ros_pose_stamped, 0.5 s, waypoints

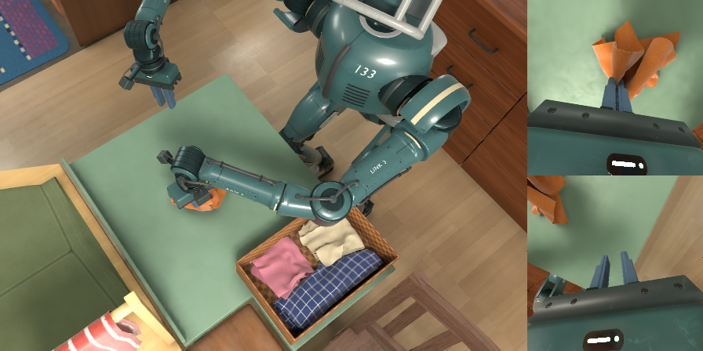R 458 -260 90, 0 28 -96, 50 -83 -24, 21. L 544 -2 48, 0 0 -100, -100 0 0, 2. Base. Camera 734 437 1212, -28 -31 -91, -79 61 4
right_pose: {position: {x: 0.4584, y: -0.2598, z: 0.0904}, orientation: {x: -0.957, y: -0.254, z: -0.037, w: 0.135}}
right_gripper: {position: 0.0211}
left_pose: {position: {x: 0.5440, y: -0.0024, z: 0.0485}, orientation: {x: 0.708, y: -0.706, z: -0.001, w: 0.001}}
left_gripper: {position: 0.0020}
base: {forward: 0.0000, left: 0.0000, turn_left: 0.000}

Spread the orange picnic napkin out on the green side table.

right_pose: {position: {x: 0.4584, y: -0.2598, z: 0.0908}, orientation: {x: -0.957, y: -0.254, z: -0.037, w: 0.135}}
left_pose: {position: {x: 0.5492, y: 0.0120, z: 0.0285}, orientation: {x: 0.708, y: -0.706, z: -0.001, w: 0.000}}
left_gripper: {position: 0.0002}
